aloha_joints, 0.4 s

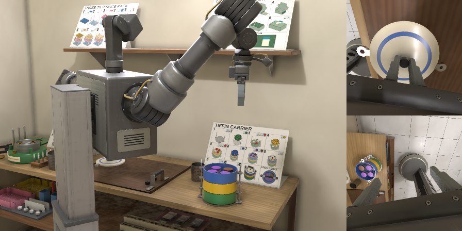R joints 151 34 -121 118 -74 46 -154, 414 -263 515, 0 0 -100, -64 -77 0, 110. L joints 77 99 -111 116 -58 -12 -148, 227 583 103, 0 0 -100, 94 33 0, 20. Torso joints 813. Camera -431 -1314 715, 47 86 -19, 88 -48 0
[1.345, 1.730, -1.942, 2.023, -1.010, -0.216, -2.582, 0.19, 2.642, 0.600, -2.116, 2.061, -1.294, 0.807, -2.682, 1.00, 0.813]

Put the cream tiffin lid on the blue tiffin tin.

[1.371, 1.527, -1.825, 2.212, -1.205, -0.267, -2.361, 0.00, 2.641, 0.600, -2.116, 2.060, -1.293, 0.807, -2.682, 1.00, 0.813]
